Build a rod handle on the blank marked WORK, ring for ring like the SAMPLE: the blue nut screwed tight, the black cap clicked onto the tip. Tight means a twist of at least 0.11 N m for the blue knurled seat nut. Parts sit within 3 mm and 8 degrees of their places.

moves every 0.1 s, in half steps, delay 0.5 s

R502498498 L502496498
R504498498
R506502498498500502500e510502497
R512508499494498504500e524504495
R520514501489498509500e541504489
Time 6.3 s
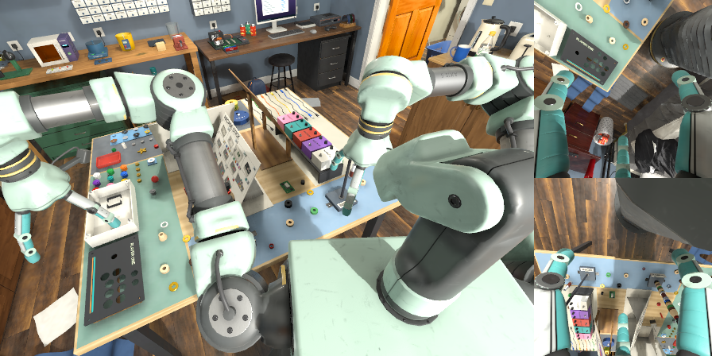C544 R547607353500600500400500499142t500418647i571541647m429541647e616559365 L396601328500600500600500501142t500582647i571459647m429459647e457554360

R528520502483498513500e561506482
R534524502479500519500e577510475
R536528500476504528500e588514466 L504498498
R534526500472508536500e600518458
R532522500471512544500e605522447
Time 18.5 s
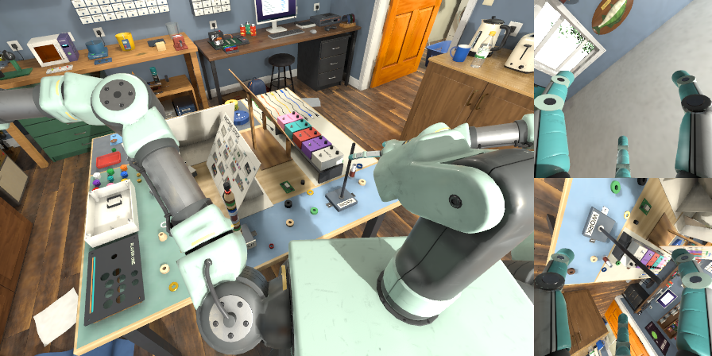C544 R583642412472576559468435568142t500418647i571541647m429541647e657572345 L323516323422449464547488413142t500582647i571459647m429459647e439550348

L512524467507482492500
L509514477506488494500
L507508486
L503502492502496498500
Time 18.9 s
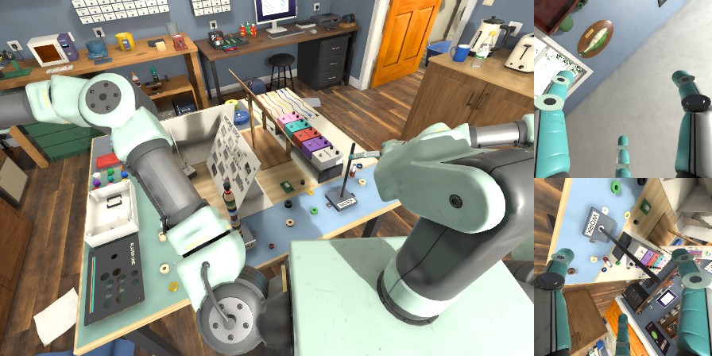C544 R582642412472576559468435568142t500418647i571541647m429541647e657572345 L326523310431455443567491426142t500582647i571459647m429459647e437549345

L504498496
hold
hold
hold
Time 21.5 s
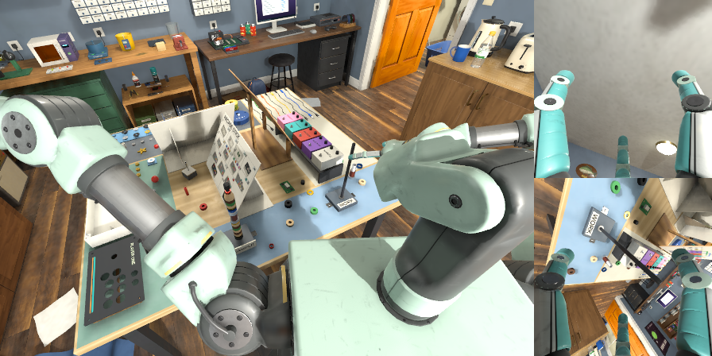C544 R582642412472576559468435568142t500418647i571541647m429541647e657572345 L340500344478403512593475472142t500582647i571459647m429459647e422546327

L587600543445526551500e476514471
L580602527451524549500e478516475
L569598514457524547500e479518479
L558590502463522542500e481518481
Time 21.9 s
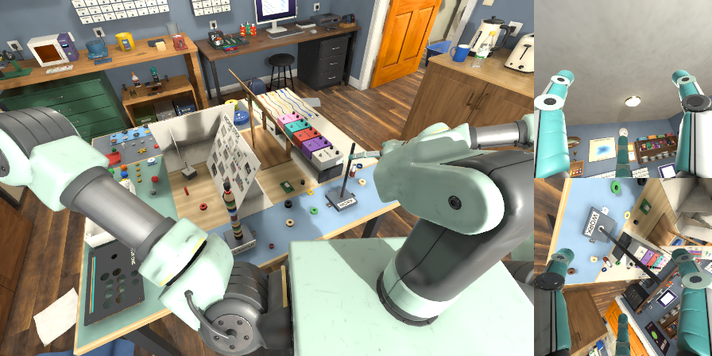C544 R582642412472576559468435568142t500418647i571541647m429541647e657572345 L358511366516418555594495466142t500582647i571459647m429459647e416548318

L546578497468518536500e485514485
L538568492474516530500
L527552490479512523500
L519534491487508517500
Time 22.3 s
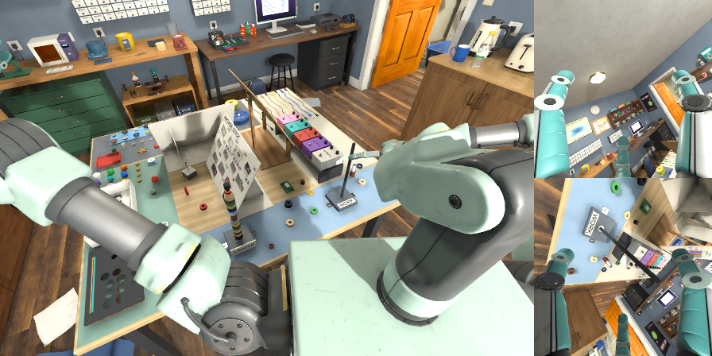C544 R582642412472576559468435568142t500418647i571541647m429541647e657572345 L371527373542443570588508454142t500582647i571459647m429459647e413549314

L512518493493504508500
L508506496
hold
hold
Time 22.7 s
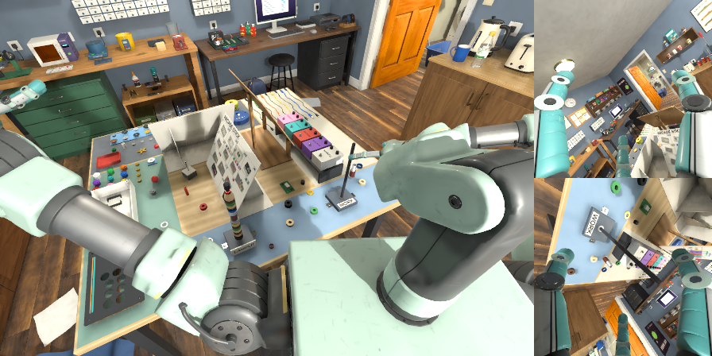C544 R582642412472576559468435568142t500418647i571541647m429541647e657572345 L378542373559467573580516442142t500582647i571459647m429459647e411551310

hold
hold
hold
L504494496
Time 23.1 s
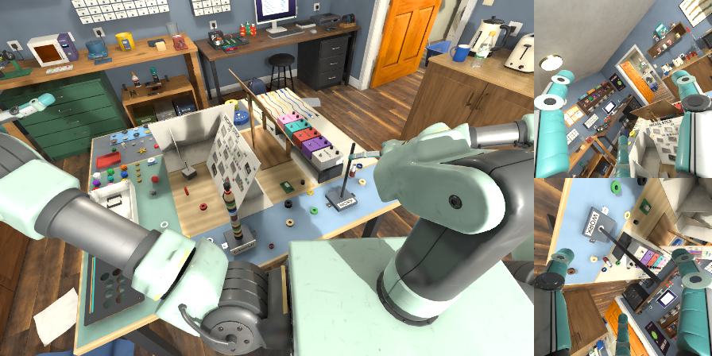C544 R582642412472576559468435568142t500418647i571541647m429541647e657572345 L380546372563473573578517439142t500582647i571459647m429459647e410551309

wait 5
L500498498498498502500
L496502498494496502500
L490504497492494502500
L486506497490490503500
L480508495486488503500
L478508495484484503500e505502522
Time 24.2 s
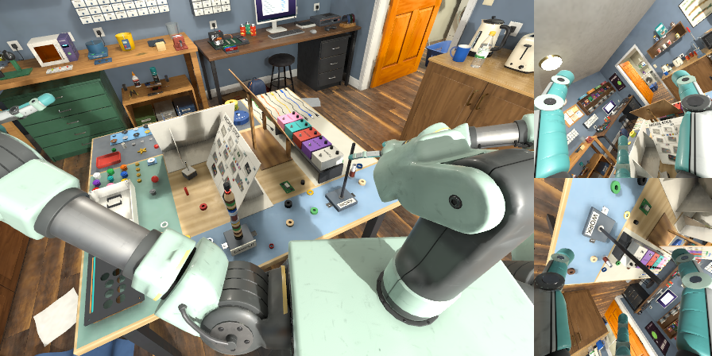C544 R582642412472576559468435568142t500418647i571541647m429541647e657572345 L380546372563473573578517440142t500582647i571459647m429459647e410551309

L474508496480482505500e508504526
L472508496478480507500e510502527
L472504496477478509500e508500526
L472502494477478511500e510502527
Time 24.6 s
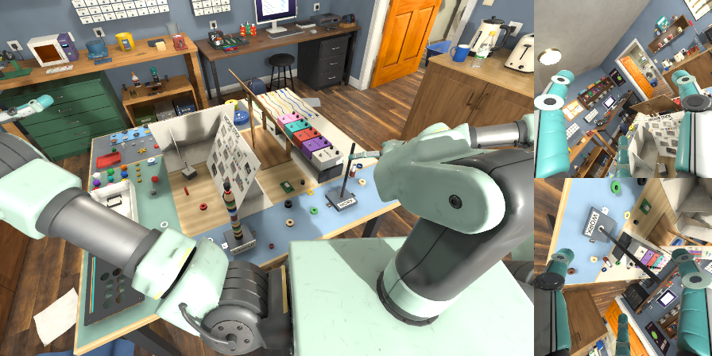C544 R582642412472576559468435568142t500418647i571541647m429541647e657572345 L378547372560478577580515442142t500582647i571459647m429459647e410551310

L474498496475476514500e510502531
L476492497473476518500e512504533
L480486501473478520500e514504535
L486482507471478522500e514504537
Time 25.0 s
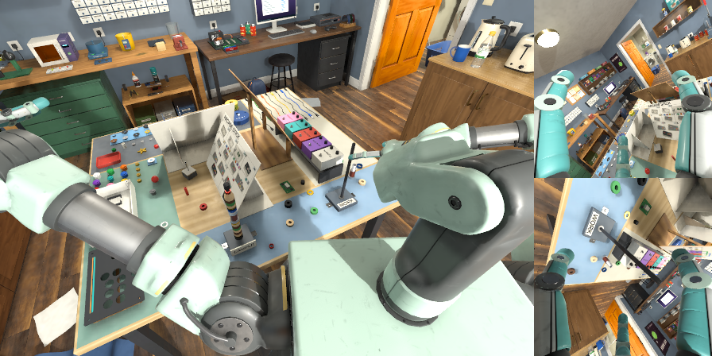C544 R582642412472576559468435568142t500418647i571541647m429541647e657572345 L372550372551491586586511450142t500582647i571459647m429459647e412551314

L493480512471480524500e516504539
L499478518471480524500e519506541
L508476526472484526500e519508543
L516476533472486528500e521508545
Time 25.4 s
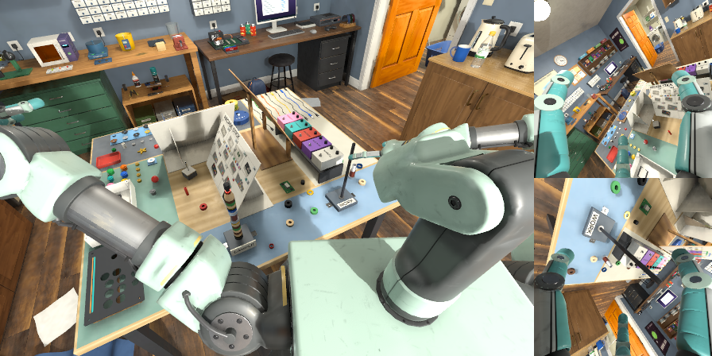C544 R582642412472576559468435568142t500418647i571541647m429541647e657572345 L367550372540507592591512460142t500582647i571459647m429459647e413551317

L525476541470488528500e523510547
L531480548470490528500e523512547
L538486556470492528500e523514547
L542494560472496528500e523516547
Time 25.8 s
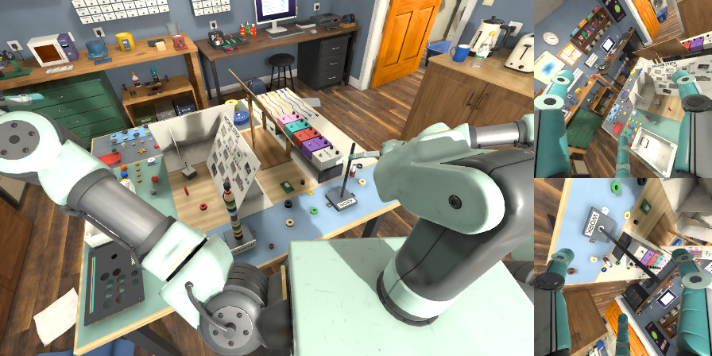C544 R582642412472576559468435568142t500418647i571541647m429541647e657572345 L364548375526528592593519468142t500582647i571459647m429459647e416551323

L546502563472498526500e523518547
L548508563471500524500e523518545
L552512563473502522500e523520543
L550518561473502520500e524522539
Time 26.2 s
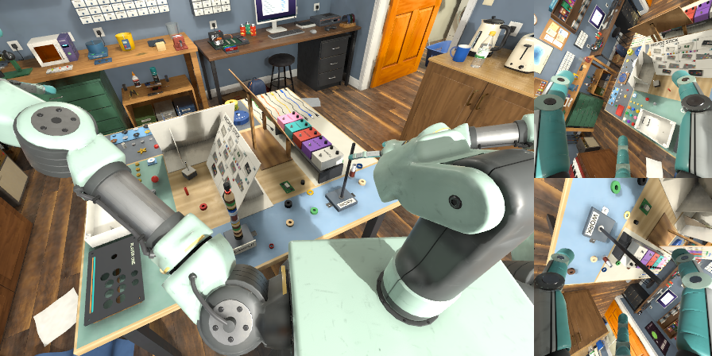C544 R583642412472576559468435568142t500418647i571541647m429541647e657572345 L368545382513548587591528470142t500582647i571459647m429459647e420552330

L550524557475502518500e522522537
L547528553477502517500e518522537
L545530547479502515500e518522533
L541530540481504513500e516520527
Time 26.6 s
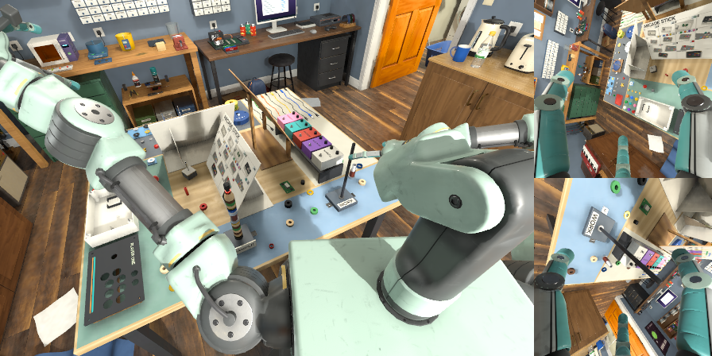C544 R582642412472576559468435568142t500418647i571541647m429541647e657572345 L376547395503566575586537465142t500582647i571459647m429459647e425555339

L536526534485504509500e513516523
L530524526486502507500e511514519
L525520518490502507500e507512518
L519516513492502504500e507512512
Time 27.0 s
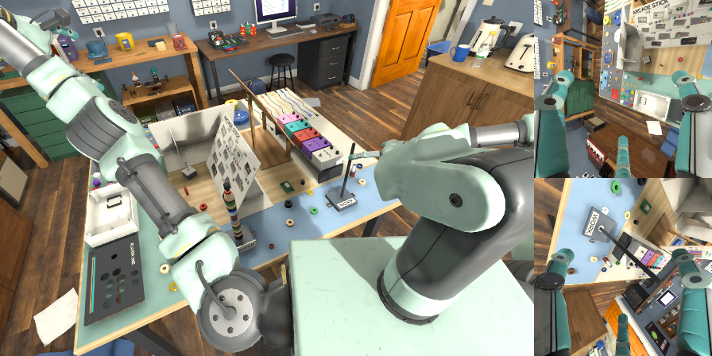C544 R583642412472576559468435568142t500418647i571541647m429541647e657572345 L383552405496576565581540458142t500582647i571459647m429459647e428559345

L512508505
L508502500
hold
hold
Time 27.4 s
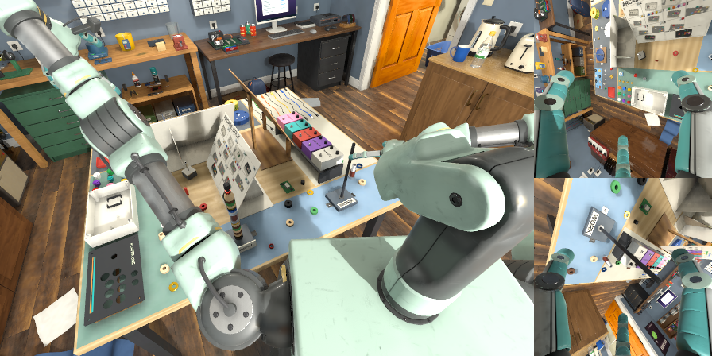C544 R583642412472576559468435568142t500418647i571541647m429541647e657572345 L387557410493581558579540454142t500582647i571459647m429459647e430560348

hold
hold
hold
L504498494
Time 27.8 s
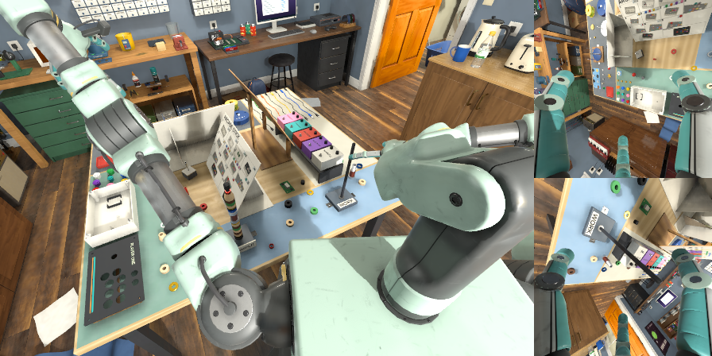C544 R583642412472576559468435568142t500418647i571541647m429541647e657572345 L389559412492582556578540452142t500582647i571459647m429459647e431561349

L503500492
hold
hold
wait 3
L506494496500498502500
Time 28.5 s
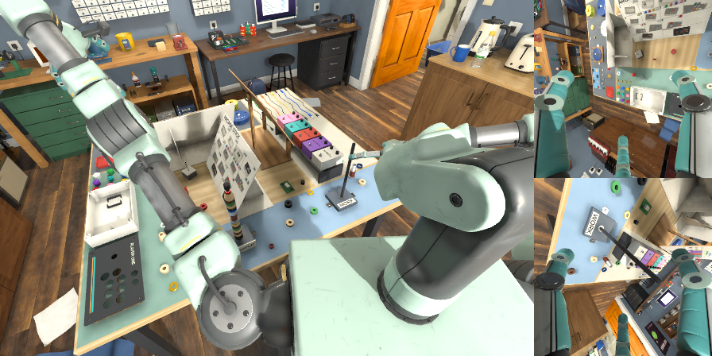C544 R583642412472576559468435568142t500418647i571541647m429541647e657572345 L389559412492582556578540452142t500582647i571459647m429459647e431562349

L508488496502498504500
L510478497504498506500
L512470497506500506500e498496494
L514462499508500507500e498496492
L518456499511498509500e496496494
L522450501513500511500e500498498
L530444502515500513500e498496498
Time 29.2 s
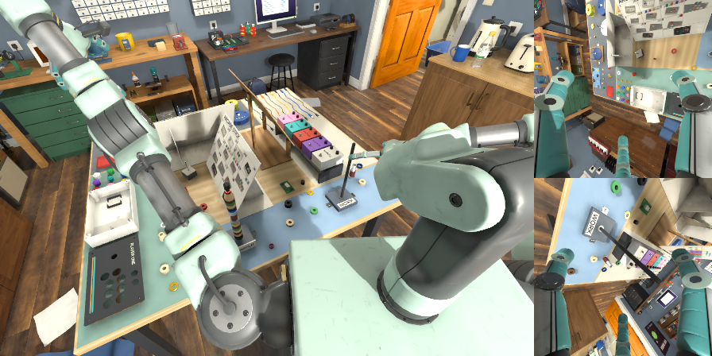C544 R583642412472576559468435568142t500418647i571541647m429541647e657572345 L389558412491582557578541452142t500582647i571459647m429459647e431562350

L536442506515502515500e498494498
L545442509513504515500e500492494
L553444511513506517500e500492498
L563448514511510517500e500494496
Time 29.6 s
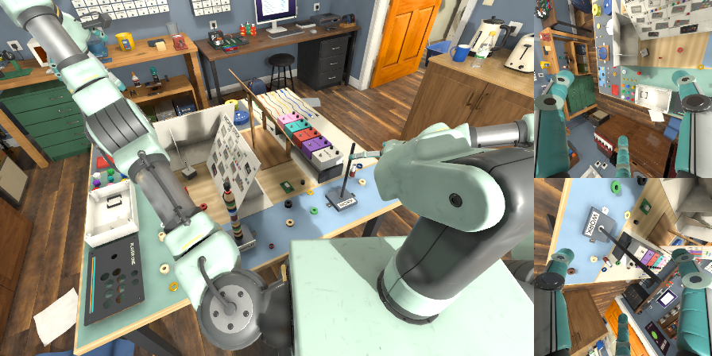C544 R583642412472576559468435568142t500418647i571541647m429541647e657572345 L391551413486578561576548455142t500582647i571459647m429459647e431561349

L571454516509512519500e500494496
L579464519507514520500e498494494
L587478521503516518500e498496494
L594494524499518516500e498496494
